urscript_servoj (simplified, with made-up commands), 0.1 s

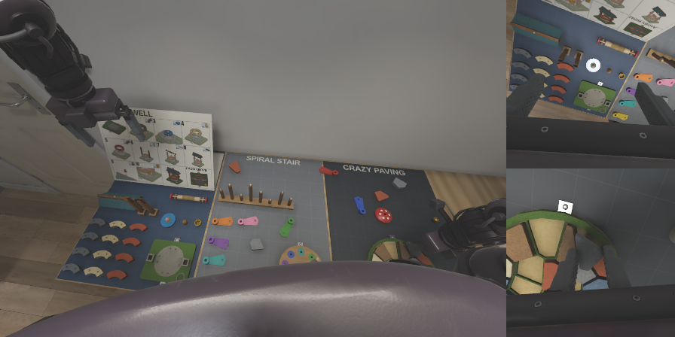R joints 55 110 -104 106 -41 -1 -100, 188 -547 50, 0 1 -100, 7 -100 -1, 30. L joints 136 43 -133 98 -78 30 136, 497 278 346, 0 0 -100, 0 -100 0, 110. Torso joints 806. Base. Head -8 56. Camera 124 -11 703, 55 -8 -83, -14 -99 0
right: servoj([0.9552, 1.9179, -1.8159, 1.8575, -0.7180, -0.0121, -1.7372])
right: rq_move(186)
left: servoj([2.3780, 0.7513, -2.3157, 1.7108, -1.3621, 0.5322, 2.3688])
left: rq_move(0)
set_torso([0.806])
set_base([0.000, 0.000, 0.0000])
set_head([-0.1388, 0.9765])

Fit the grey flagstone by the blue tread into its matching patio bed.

right: servoj([0.9448, 1.8828, -1.8382, 1.8360, -0.6869, -0.0268, -1.7279])
right: rq_move(209)
left: servoj([2.3774, 0.7506, -2.3156, 1.7098, -1.3619, 0.5324, 2.3687])
set_base([0.000, 0.000, -0.0002])
set_head([-0.1404, 0.9766])
